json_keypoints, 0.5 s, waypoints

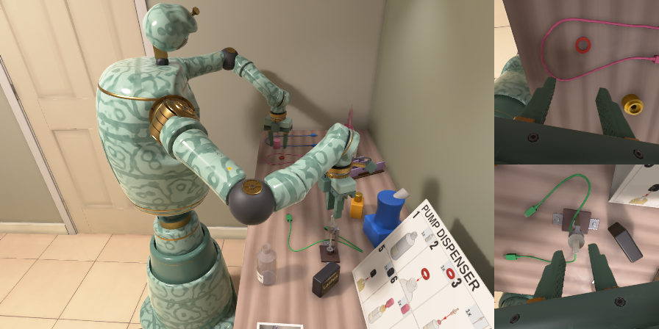R 437 -405 174, 0 -1 -100, 0 -100 1, 30. L 485 159 93, -1 0 -100, 76 -65 -1, 52. Base. Camera 49 -1024 755, 20 83 -52, 96 -27 -6
{"right": {"points": [437.3, -404.0, 294.0, 437.3, -380.0, 173.7, 437.3, -430.1, 174.2]}, "left": {"points": [485.9, 159.0, 212.5, 512.6, 135.9, 92.4, 457.7, 182.3, 92.7]}, "base": [0.0, 0.0, 0.000]}

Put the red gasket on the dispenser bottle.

{"right": {"points": [437.6, -404.3, 293.6, 437.5, -380.2, 173.4, 437.5, -430.4, 173.8]}, "left": {"points": [513.4, 195.7, 155.5, 543.3, 179.3, 35.6, 484.6, 213.3, 35.5]}}
